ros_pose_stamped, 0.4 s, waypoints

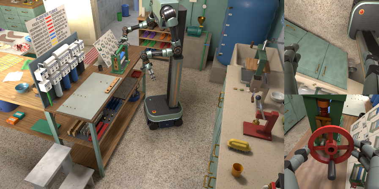R 445 -255 131, 25 84 -48, 97 -23 11, 82, tips 0 -52 145, 12 48 147, -12 47 147. L 223 312 76, -36 17 -92, -5 -99 -16, 126, tips 0 75 145, 12 -74 147, -12 -74 147. Base. Camera 651 2096 1293, -14 -77 -62, -98 18 -1
right_pose: {position: {x: 0.4445, y: -0.2554, z: 0.1315}, orientation: {x: -0.657, y: -0.555, z: -0.427, w: 0.278}}
right_gripper: {position: 0.0822}
right_thumb: {thumb_x: 0.0000, thumb_y: -0.0521, thumb_z: 0.1455}
right_index: {index_x: 0.0115, index_y: 0.0475, index_z: 0.1466}
right_middle: {middle_x: -0.0115, middle_y: 0.0468, middle_z: 0.1465}
left_pose: {position: {x: 0.2231, y: 0.3121, z: 0.0765}, orientation: {x: -0.979, y: 0.011, z: 0.186, w: 0.083}}
left_gripper: {position: 0.1261}
left_thumb: {thumb_x: 0.0000, thumb_y: 0.0751, thumb_z: 0.1454}
left_index: {index_x: 0.0115, index_y: -0.0741, index_z: 0.1465}
left_middle: {middle_x: -0.0115, middle_y: -0.0741, middle_z: 0.1465}
base: {forward: 0.0000, left: 0.0000, turn_left: 0.000}

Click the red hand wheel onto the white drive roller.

right_pose: {position: {x: 0.4198, y: -0.2372, z: 0.0798}, orientation: {x: -0.646, y: -0.443, z: -0.523, w: 0.336}}
right_gripper: {position: 0.0674}
right_thumb: {thumb_x: 0.0000, thumb_y: -0.0174, thumb_z: 0.1405}
right_index: {index_x: 0.0115, index_y: 0.0197, index_z: 0.1430}
right_middle: {middle_x: -0.0115, middle_y: 0.0198, middle_z: 0.1425}
left_pose: {position: {x: 0.2230, y: 0.3121, z: 0.0764}, orientation: {x: -0.979, y: 0.011, z: 0.187, w: 0.083}}
base: {forward: 0.0001, left: 0.0001, turn_left: 0.000}
